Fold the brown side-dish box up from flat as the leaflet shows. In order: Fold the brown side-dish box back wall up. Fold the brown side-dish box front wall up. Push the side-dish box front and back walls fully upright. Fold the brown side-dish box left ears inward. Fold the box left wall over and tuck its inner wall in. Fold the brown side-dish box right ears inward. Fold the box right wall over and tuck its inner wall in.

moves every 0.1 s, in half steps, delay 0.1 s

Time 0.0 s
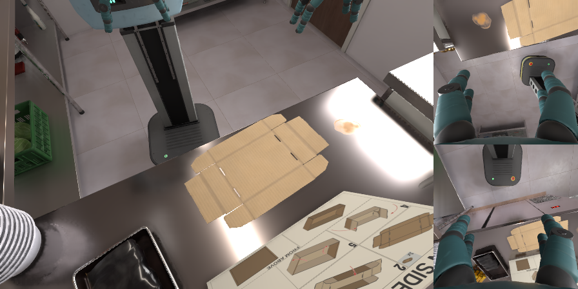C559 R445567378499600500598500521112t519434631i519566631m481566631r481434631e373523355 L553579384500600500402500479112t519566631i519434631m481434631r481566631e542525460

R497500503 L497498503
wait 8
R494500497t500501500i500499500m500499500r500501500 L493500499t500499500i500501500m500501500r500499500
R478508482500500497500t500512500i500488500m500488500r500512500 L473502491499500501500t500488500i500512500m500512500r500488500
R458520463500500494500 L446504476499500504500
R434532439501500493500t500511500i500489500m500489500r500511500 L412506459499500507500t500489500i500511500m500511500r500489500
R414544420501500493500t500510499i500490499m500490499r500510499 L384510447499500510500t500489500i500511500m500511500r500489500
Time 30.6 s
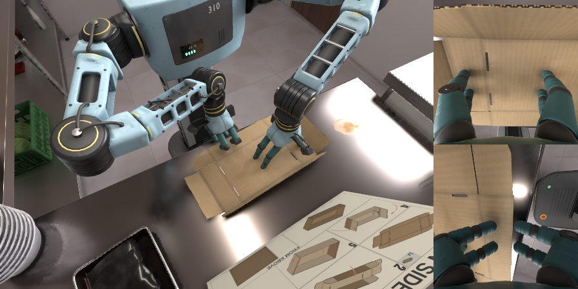C559 R491650341514596476451528583023t519480609i519519609m481519609r481480610e428584303 L530646333500600500414500449112t519566631i519434631m481434631r481567632e575566389

R511506480i500501501 Lr500491502
R510506484m500501501 Lm500512504
R508506486
Lt500494503
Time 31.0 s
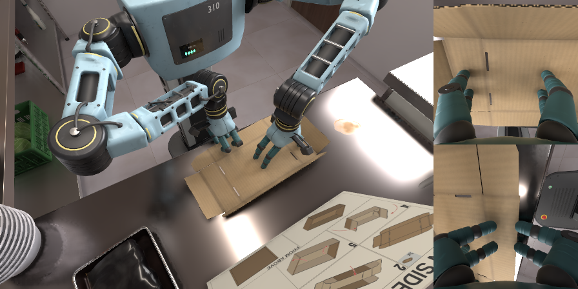C559 R492650339514596477451527583024t519480609i519520608m481520608r481480610e427583303 L530646333500600499414500449112t519566631i519434631m481434631r481566631e574566389

R507502487i500499502m500499502 Li500513504
R507496487i500498502
R507494487m500498502
R507492487m500496501
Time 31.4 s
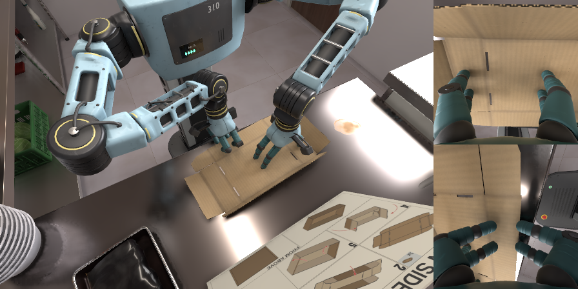C559 R492650339514596477451527583026t519480609i519522610m481522610r481480610e427583303 L530646333500600499414500449112t519566631i519434631m481434631r481566631e574566389

R508488489i500495499m500495499
R508484489i500494498m500493498e499484499
R510480487i500492497m500492497 Lt500493502r500491504
R511478486i500492496m500491496
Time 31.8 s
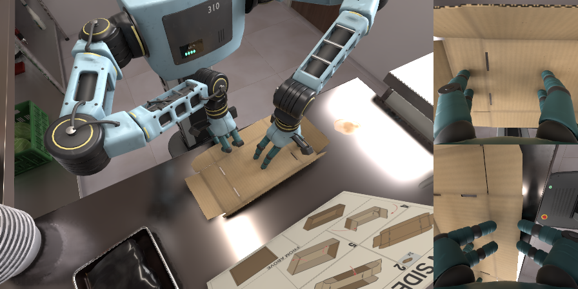C559 R492648338514596477451527583028t519480609i519524612m481524612r481480610e427582303 L530646332500600499414500448112t519566631i519434631m481434631r481566631e574566389

R511482486i500491496
Ri500491495m500490495
Ri500490495m500490494
Ri500490495m500490494
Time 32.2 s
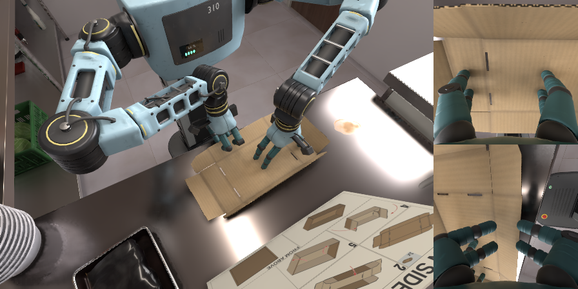C559 R492645338514596477451527583026t519480609i519523611m481523611r481480610e426580303 L530646332500600499415500448112t519566631i519434631m481434631r481566631e575566389

Ri500491495m500490495 Lt500494502
Ri500491496m500491495
Rm500491496
Lm500513505
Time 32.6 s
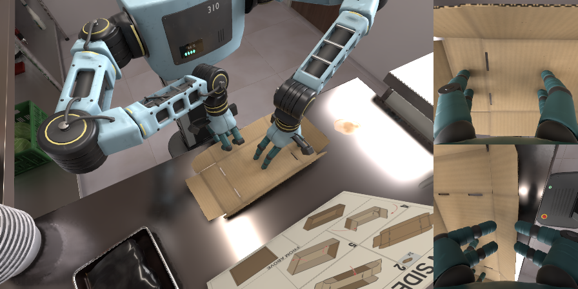C559 R492645338514596477451527583022t519480609i519519608m481519608r481480610e426580303 L530646332500600499415500448112t519566631i519434631m481434631r481566631e575566389

hold
Lr500490503
Ri500495499m500494498 Lm500513504
Lt500495502
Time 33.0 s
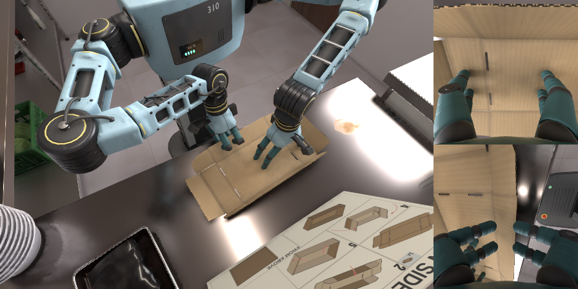C559 R492644338514596477451527583021t519480609i519517607m481518607r481480610e426580303 L530646332500600499415500448112t519566631i519434631m481434631r481566631e574566389

R512500481500500500500i500496500m500495499
R516492474503498500500i500497500
R522484466506498503500i500497500m500495500
R525480460507500504500i500497500m500495499 Lt499495502
R527482454507502504500m500496500
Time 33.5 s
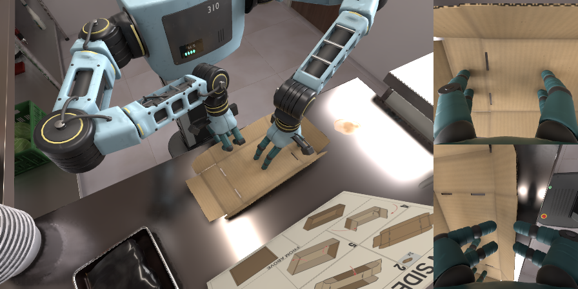C559 R493643336514597478449526582022t519480609i519518608m481518608r481480610e425579303 L531646332501600499415500447112t519566631i519434631m481434631r481566631e574566389

R530488451507502504500i500497501 L500532503
R532496450i500499502
R532502450i500501504m500499503
R529510453i500504505m500502504
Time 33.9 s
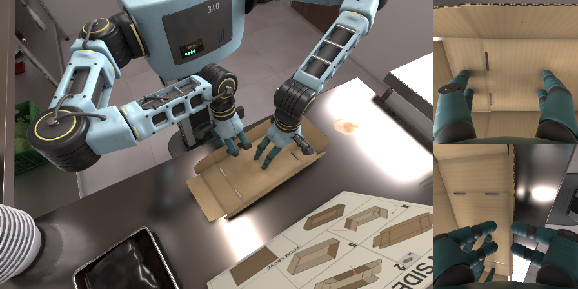C559 R496639331511598482449521583017t519480609i519514606m481514606r481480610e425577303 L531646332501600499415500447112t519566631i519434631m481434631r481566631e574566389

R527516454i500506506m500504505
R525522457i500508506m500506505
R522528463i500509506m500507505 Lm500513503
R515526473i500510506m500508505
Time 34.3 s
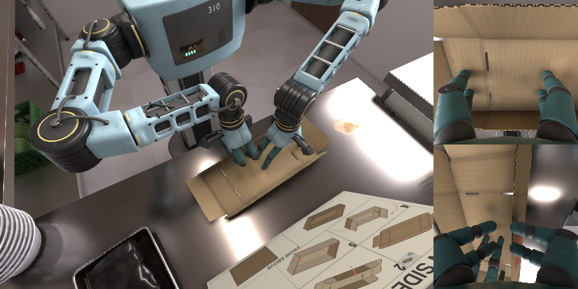C559 R501640324511598482449521584017t519480609i519513607m481514607r481480610e425578303 L531646332500600499415500447112t519566631i519434631m481434631r481566631e574566389

Ri500511506m500509505
Ri500511506m500509505 Lt499494502m500513504
R501506496i500506503m500508504
Ri500499498m500505502 Lr500489504
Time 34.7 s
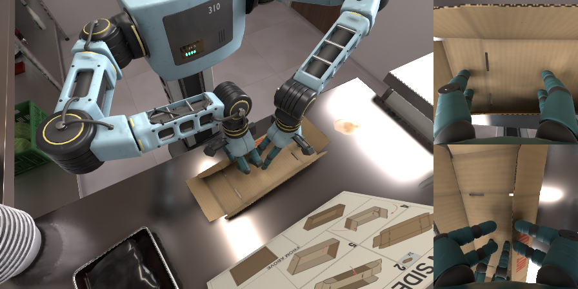C559 R502643321511598482449521584025t519480609i519522612m481520610r481480610e426579303 L531646332500600499415500447112t519566631i519434631m481434631r481566631e574566389

Ri500496497m500503501
R501500499t500494500i500502497m500507500r500494500
R499476501513498496500t500483510i500518509m500522509r500482511
R496448504525496491500t500476520i500533521m500528519r500472521 Lm500513505
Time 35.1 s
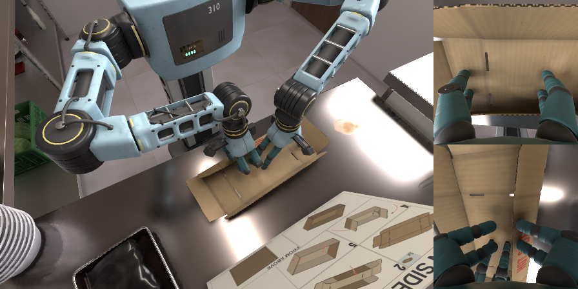C559 R502642321511598482449521584027t519479609i519522610m481525612r481479610e426579303 L531646332500600499415500447112t518566631i519434631m481434631r481566631e574566389

R499426501536496485500t500471520i500540520m500526518r500471520
R506418497542496482500i500527513m500515511e445486502
R508436494534496485500t500488504i500514504m500509504r500487504
R508460494t500494501i500499501m500504501r500493501
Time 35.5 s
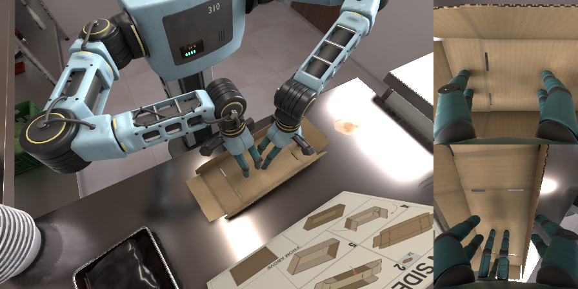C559 R502634322517599497449511585095t519448630i519560631m481554630r481449630e420578303 L531646332500600499415500447112t518566631i519434631m481434631r481566631e574566389

Rt500497500i500495499
Rm500501500
R501498499
hold
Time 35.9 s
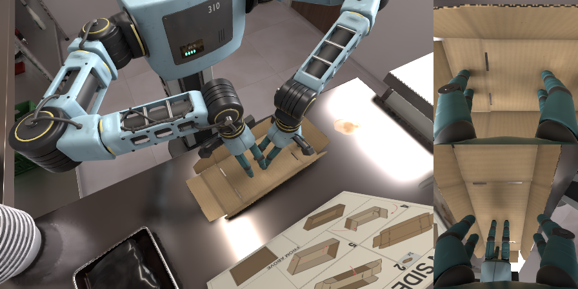C559 R503629321521598506448506585099t519443631i519558632m481558631r481443631e417577303 L531646332500600500415500447112t518566631i519434631m481434631r481566631e574566389

Lt500495502
Rt500499500i500501500m500501500r500499500
Rt500496500i500504500m500503500r500496500
Rt500493500i500507500m500506500r500494500
Rt500493500i500507500m500507500r500493500
Rt500495500i500505500
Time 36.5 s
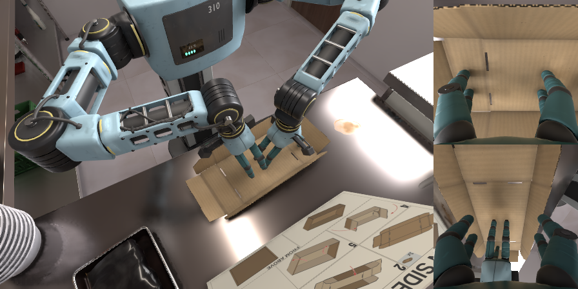C559 R503628321521598506448506585106t519439631i519561631m481561631r481439631e417577303 L531646332500600500415500447112t519566631i519434631m481434631r481566631e574566389

hold
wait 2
Rt500505500i500497500m500505498r500495498 Lt499495502
Rt500511501i500494501m500515492r500485492
Rt500517503i500488503m500517491r500483491 Lm500513504
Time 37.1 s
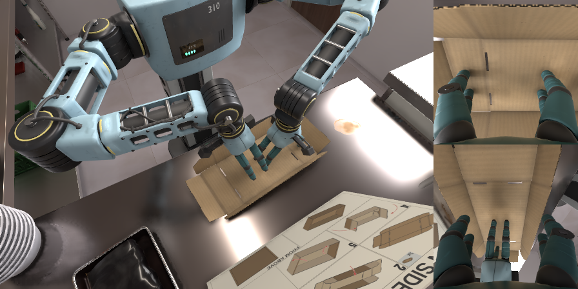C559 R503628321521598506448506585112t519435631i519566631m481567631r481434631e417577303 L531646332500600500415500447112t519566631i519434631m481434631r481566631e574566389

Rt500519502i500487503m500516490r500484490
Rt500518500i500488502m500514490r500486491
Rt500514498i500491501m500511492r500489492 Lr500489504
Rt500510497i500492500
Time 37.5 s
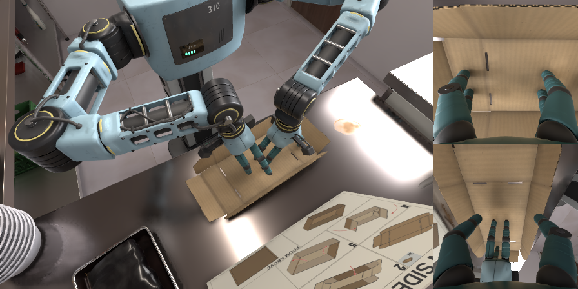C559 R503628321521598506448506585080t519456634i519553634m481585621r481415621e417577303 L531646332500600500415500447112t518566631i519434631m481434631r481566631e574566389

Ri500493500
Rt500502499i500493499
Ri500494499r500499499
Ri500494499m500500499 Li500512504
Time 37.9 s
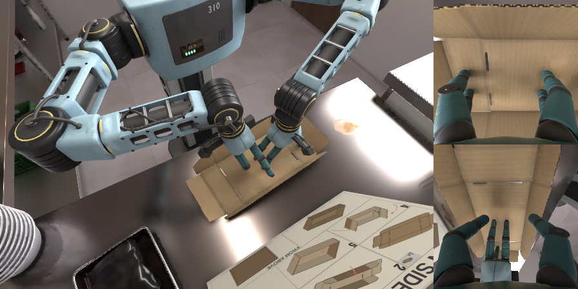C559 R503628321521598506448506585062t519466631i519544634m481592615r481409616e417577303 L531646332500600500415500447112t518566631i519434631m481434631r481566631e574566389

Ri500494498
Ri500494498 Lt500495502
Ri500495498
R501506499i500497499
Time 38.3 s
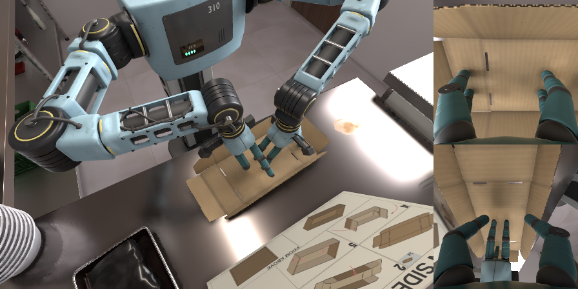C559 R503628321521598506448506585054t519466631i519536632m481592615r481408615e417577303 L531646332500600500415500447112t519566631i519434631m481434631r481566631e574566389

R501530499496500499500
R503558497491500495500
R503574497490500493500
R504572493491500495500 Lm500513504
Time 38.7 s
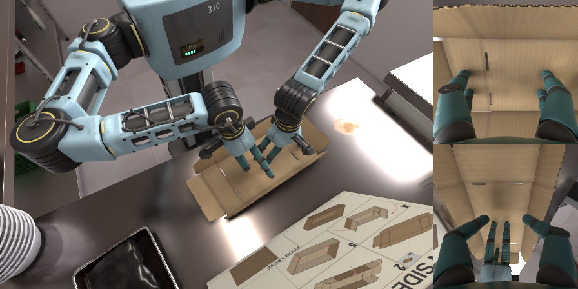C559 R503631321521598505448507585052t519466631i519535631m481592615r481408615e417578303 L531646332500600500415500447112t519566631i519434631m481434631r481566631e574566389

R511548480 Lm500513504
R521524464 Lm500514503
R529508453
R530506448m500502498
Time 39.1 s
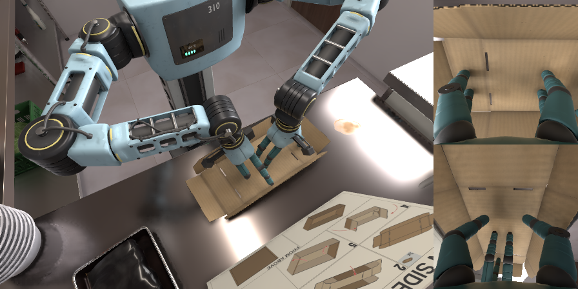C559 R505640318524597501448511585052t519466631i519534631m481594614r481408615e418582303 L531646332500600499415500447112t519566631i519434631m481434631r481566631e574566389

R526512456504500504500m500501499 Lm500513504
R518520470510500507500 Lr500488503
R510522481516500510500
R503522494517500508500
